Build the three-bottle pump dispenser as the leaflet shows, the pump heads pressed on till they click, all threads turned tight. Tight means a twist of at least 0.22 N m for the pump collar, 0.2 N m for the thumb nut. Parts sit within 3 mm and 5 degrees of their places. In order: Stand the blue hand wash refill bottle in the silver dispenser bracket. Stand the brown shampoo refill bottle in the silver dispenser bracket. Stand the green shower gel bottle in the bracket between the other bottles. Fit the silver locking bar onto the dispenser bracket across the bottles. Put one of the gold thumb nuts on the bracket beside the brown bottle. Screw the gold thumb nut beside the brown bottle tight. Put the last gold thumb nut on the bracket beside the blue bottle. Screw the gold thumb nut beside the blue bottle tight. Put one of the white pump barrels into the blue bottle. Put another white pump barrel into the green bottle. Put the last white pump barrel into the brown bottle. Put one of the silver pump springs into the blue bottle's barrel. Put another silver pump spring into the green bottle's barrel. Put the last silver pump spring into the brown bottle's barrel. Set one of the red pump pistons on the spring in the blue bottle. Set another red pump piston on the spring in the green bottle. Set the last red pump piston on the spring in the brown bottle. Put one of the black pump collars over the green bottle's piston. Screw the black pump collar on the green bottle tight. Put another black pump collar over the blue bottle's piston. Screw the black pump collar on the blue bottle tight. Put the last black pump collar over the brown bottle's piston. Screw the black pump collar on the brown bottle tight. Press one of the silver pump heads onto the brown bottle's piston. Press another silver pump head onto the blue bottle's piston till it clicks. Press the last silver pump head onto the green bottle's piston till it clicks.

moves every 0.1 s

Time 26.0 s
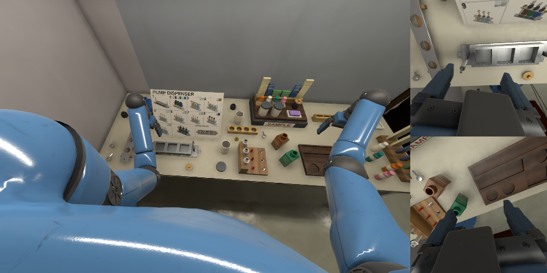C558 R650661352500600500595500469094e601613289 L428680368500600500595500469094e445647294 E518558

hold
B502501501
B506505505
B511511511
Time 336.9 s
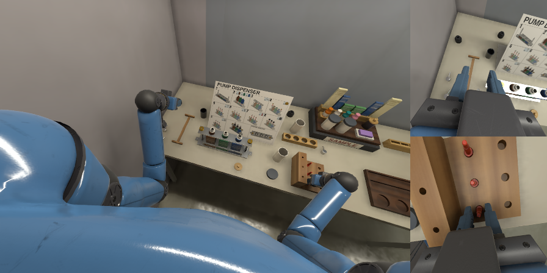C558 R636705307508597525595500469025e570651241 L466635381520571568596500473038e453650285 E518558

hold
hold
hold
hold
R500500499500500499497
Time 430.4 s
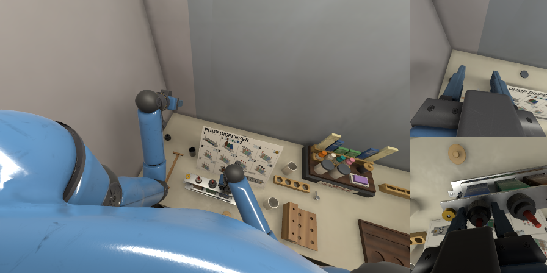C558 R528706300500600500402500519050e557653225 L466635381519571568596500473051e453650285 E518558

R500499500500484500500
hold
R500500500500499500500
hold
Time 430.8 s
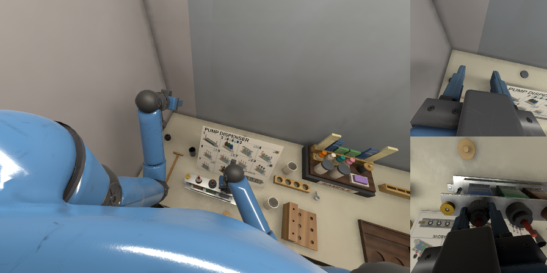C558 R528706300500600500400500505040e557653225 L466635381519571568596500473051e453650285 E518558

R500500500500500500494
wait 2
R500500500500523500500
R500500500500545500500
R500500500500553500500
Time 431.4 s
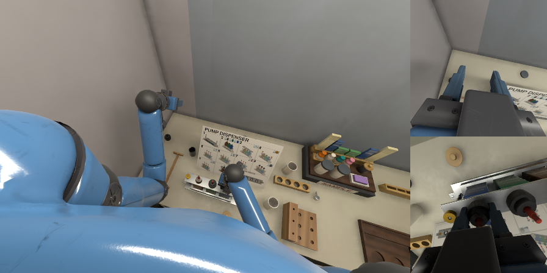C558 R528706300500600500411500546040e556653225 L466635381519571568596500473051e453650285 E518558

R500500500501554500500
R500500500501553500500
R500500500501553500500
R500500500500553500500
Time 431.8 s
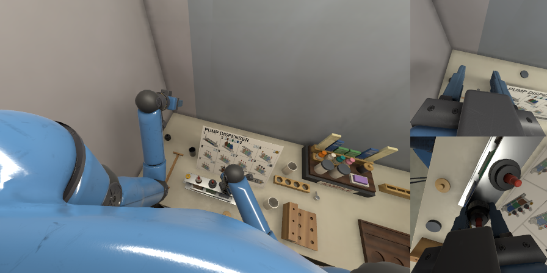C558 R528706299500600500473500596040e557653225 L466635381519571568596500473051e453650285 E518558

R500500501500554500500
R500500501501554500500
R500500500501553500500
R500500501501553500500
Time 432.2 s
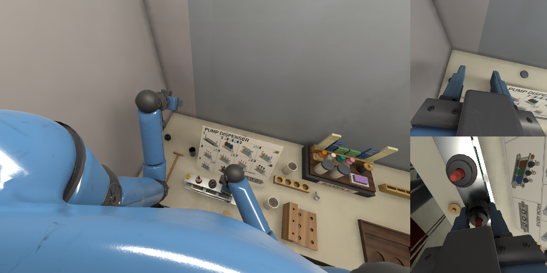C558 R528706299500600500552500586040e557653225 L466635381519571568596500473051e453650285 E518558

R500500501501554499500
R501500501500554499500
R501500501501553500500
R500500500501553500500
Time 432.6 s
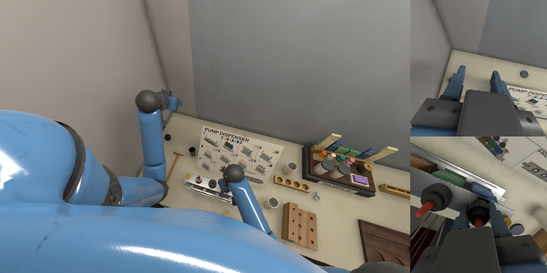C558 R528707300500600500598500521040e557653225 L466635381519571568596500473051e453650285 E518558

R500500500500554500500
R500500500500554500500
R501500500500553499500
R501500500500553499500
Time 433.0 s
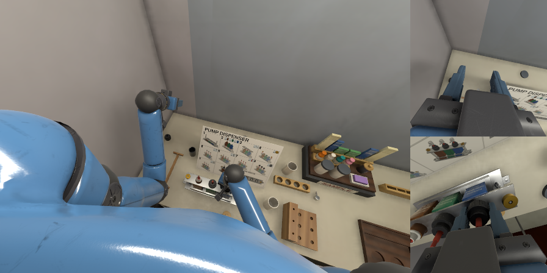C558 R528707300500600500583500444040e557653225 L466635381519571568596500473051e453650285 E518558

R501500500500554499500
R500500500500554499500
R501500500500553500500
R501500499500550500500
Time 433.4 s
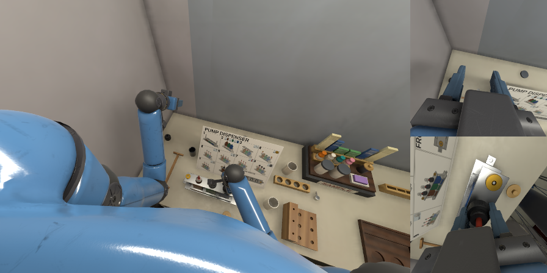C558 R528707300499600500517500401040e557653225 L466635381519571568596500473051e453650285 E518558

R501500500500547499500
R500500500500545500500
R500500500501543500500
R500500500501539500500
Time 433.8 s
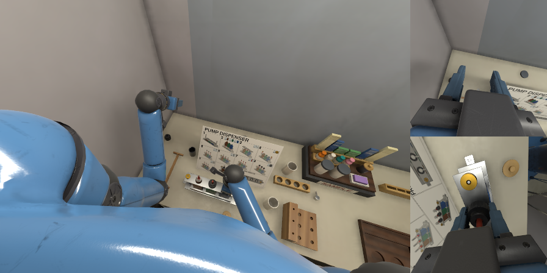C558 R528707299500600500455500411041e557653225 L466635381519571568596500473051e453650285 E518558

R500500501500534500500
R500500501500521500500
R500500501501509500500
R500500501501503500492
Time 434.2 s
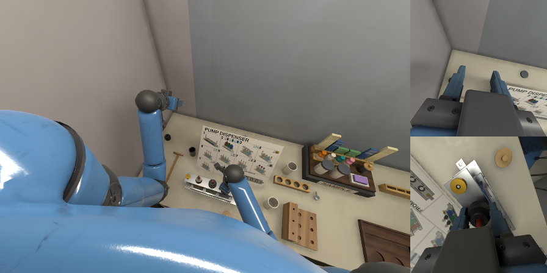C558 R528707300500600500435500424042e557653225 L466635381519571568596500473051e453650285 E518558

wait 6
R500500500500501500510
hold
hold
hold
hold
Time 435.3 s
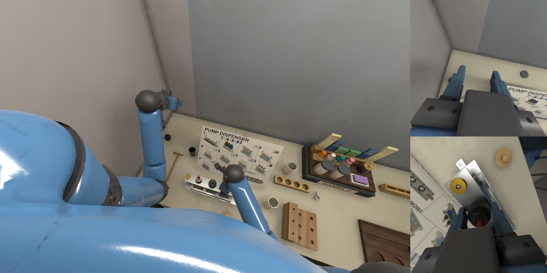C558 R528707300500600500435500424051e557653225 L466635381519571568596500473051e453650285 E518558

hold
R500492500
R500478500500499500500
R502462501502494500500
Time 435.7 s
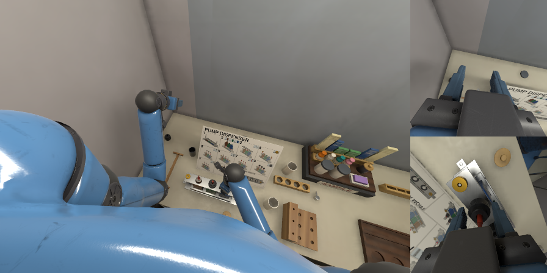C558 R528702300500600500435500424051e556653225 L466635381519571568596500473051e453650285 E518558

R505450501506485501500
R514446501509479502491
R526449501512476501500
R540461500511476498500
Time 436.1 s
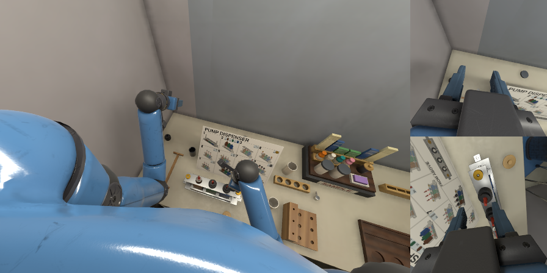C558 R534680300496599513459510410051e557653222 L466635381519571568596500473051e453650285 E518558

R553477499507476494500
R560493499503476492500
R562505498499477491500
R562511497496477490500
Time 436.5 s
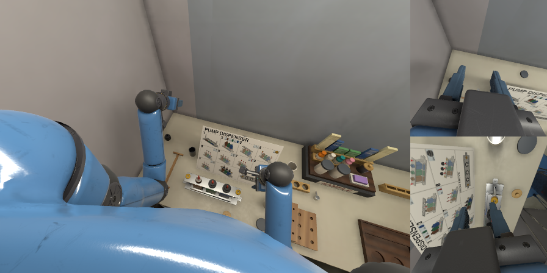C558 R558675300499598518494518402042e554652218 L466635381519571568596500473051e453650285 E518558

R561514496495476491500
R561515496494476493500
R561515496494476495500
R562515496494476497500
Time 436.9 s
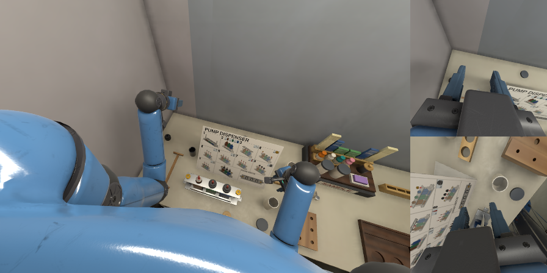C558 R581680298503599512527510404042e553653224 L466635381519571568596500473051e453650285 E518558

R561515496493476498500
R560515496493476499500
R560515496494476501500
R561515496495476501500
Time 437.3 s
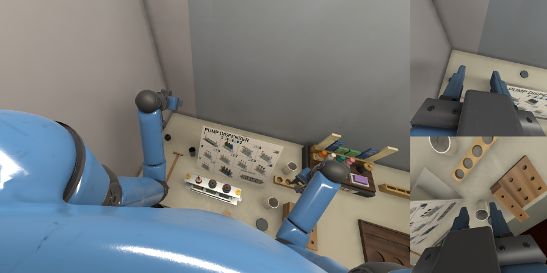C558 R611687297501600503563502422042e562653236 L466635381519571568596500473051e453650285 E518558

R561515496497476500500
R561515497499475499500
R560515497500475499500
R558514497500477499500
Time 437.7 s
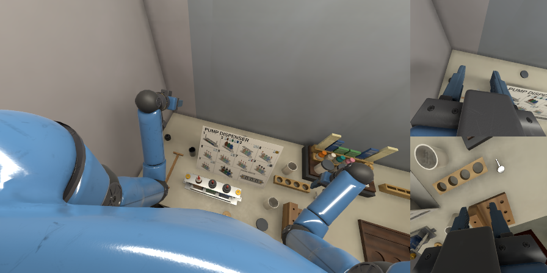C558 R637694296500600500587500450042e576649246 L466635381519571568596500473051e453650285 E518558

R553512497500479499500
R543510498500482499500
R531508498500487499500
R518505499500493500500
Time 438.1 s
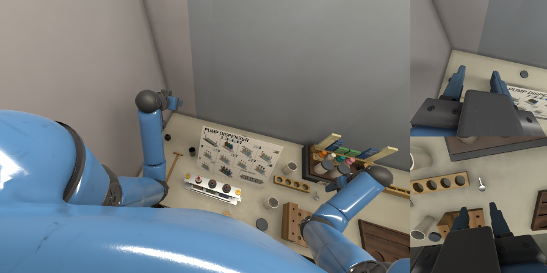C558 R656699295500600500597500475042e589644251 L466635381519571568596500473051e453650285 E518558

R507501499500497500500
hold
hold
hold
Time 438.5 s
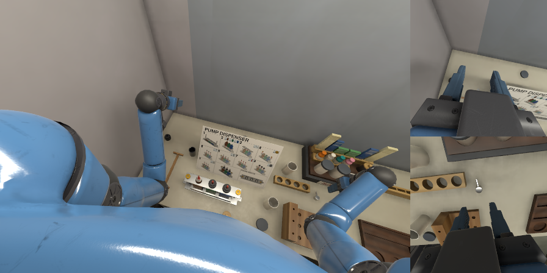C558 R658699294500600500597500477042e591643251 L466635381519571568596500473051e453650285 E518558

R500502500 L500501500
R500508500e499508500 L500507500e500507500
R500515500e499516500 L500515500e500516501
R500521500e500521500 L500522500e500521500
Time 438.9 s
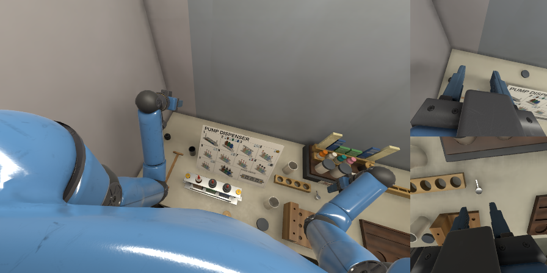C558 R658699295500600500597500477042e591643252 L466635381519571568596500473051e453650285 E518558

R500525500e500521500 L500525500e500522497
R500525500e499521500 L500524500e500521497
R500521500e499521500 L500520500e500520500
R500519500e499521500 L500519499e500520501
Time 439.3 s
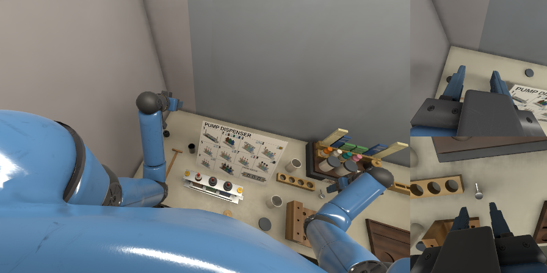C558 R658701294500600500597500477042e591643251 L466636381519571568596500473051e453650284 E518558

R500520500e499521500 L500520499e500521500
R500520500e500521500 L500521500e500521500
R500518500e500521500 L499519500e500520502
R500513500e500520500 L499513500e500519506
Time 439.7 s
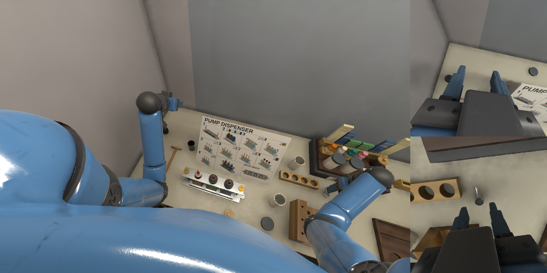C558 R658700295500600500597500477042e591643251 L466636381519571568596500473051e453650284 E518558

R500506500 L500506500
hold
hold
hold
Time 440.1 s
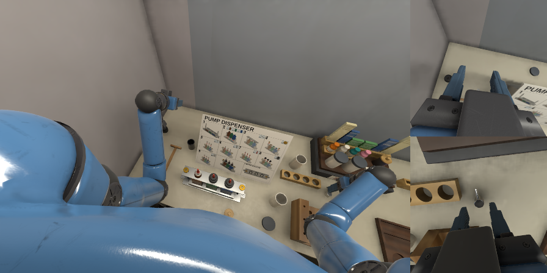C558 R658699295500600500597500477042e591643251 L466635381519571568596500473051e453650285 E518558

hold
R499508498500498500500 L500500500
R499516496500495500500
R500518497
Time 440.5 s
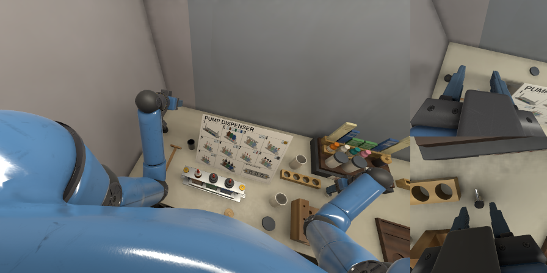C558 R658702294500600500598500481042e590643251 L466635381519571568596500473051e453650285 E518558

R500517499
R500516499
R500515500
R500513500
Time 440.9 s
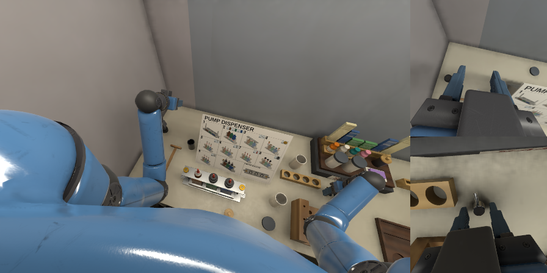C558 R658710293500600500598500482042e590643251 L466635381519571568596500473051e453650285 E518558

R500510500500500499472
R500506500
hold
R500500500
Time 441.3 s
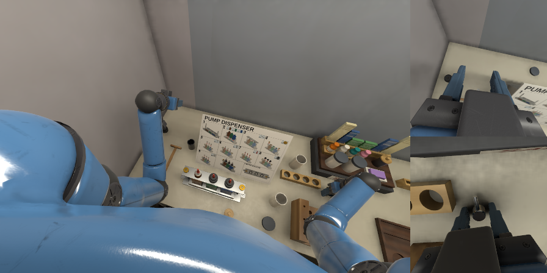C558 R658713293501600500598500482032e590643251 L466635381519571568596500473051e453650285 E518558

hold
hold
hold
hold
R500485501502502498500 L493513503495500501500
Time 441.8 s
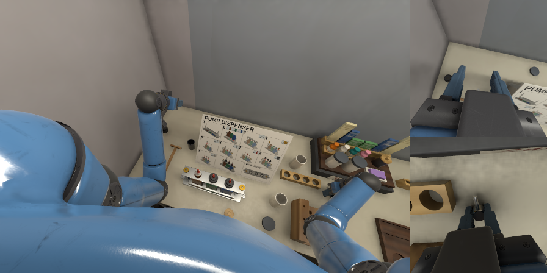C558 R658712294501600500598499481023e590643251 L465636381519571568596500473051e453650285 E518558

R499469502505505496500 L485528507490500502509
R497458503508507494500 L478539510487500504500
R496453505510510492500 L475545511485500505500
R495451506512511492500 L474547511483500505500
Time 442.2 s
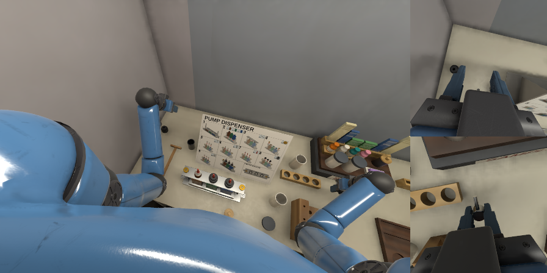C558 R657693295512598513595492468023e584647247 L456654386514585551596500473056e451649289 E518558

R495450506513510492500 L474547510483500504500
R495450506513510492500 L475546510484500504500
R495450506514511493500 L476546510484500505500
R495449506514510493500 L476546510483500505500
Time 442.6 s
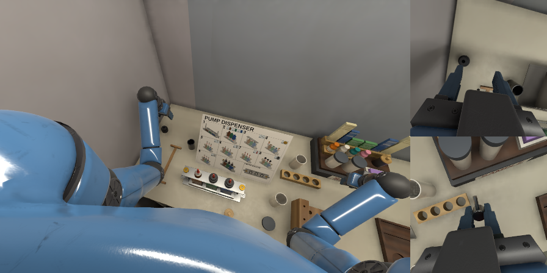C558 R654671298527592529587490452023e577649242 L445675391508596527596499472060e448646298 E518558

R495449506514510493500 L476546509484500505500
R495449506515510494500 L478545508485500505500
R495449506515509494500 L482542506486500505500
R495452506515508495500 L488531504489501504500
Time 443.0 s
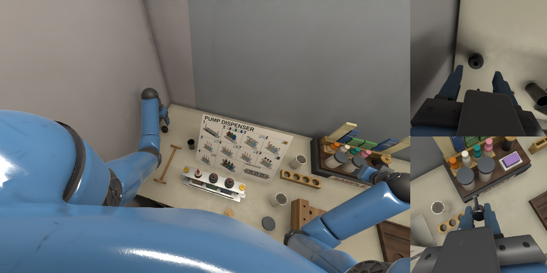C558 R652648301541580544578494438023e575650241 L436694394502600505596500472060e446639310 E518558

R495456505514507496500 L494521502493500502500
R497465503511505497500 L498511500497500501500
R498476502508504497500
R499488501 L500499500500500500500
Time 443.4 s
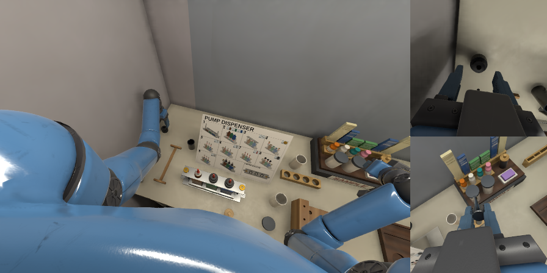C558 R651635302548571552573500432023e575650241 L435698394500600500596500472060e445636315 E518558

L500499500
hold
hold
hold
